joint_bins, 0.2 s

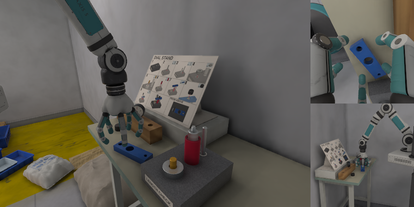R joints -19 31 119 -1 28 70, 490 148 64, 2 0 -100, 64 -77 1, 95, tips 0 -55 147, 52 -17 146, 33 45 146, -32 45 147, -53 -17 147. Torso joints 719. Camera 470 -358 342, 26 91 -32, 96 -29 -2

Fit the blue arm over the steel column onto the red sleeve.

128 136 124 130 127 134 153 128 128 128 128 128 128 128 128 128 128 128 128 128 128 128 128
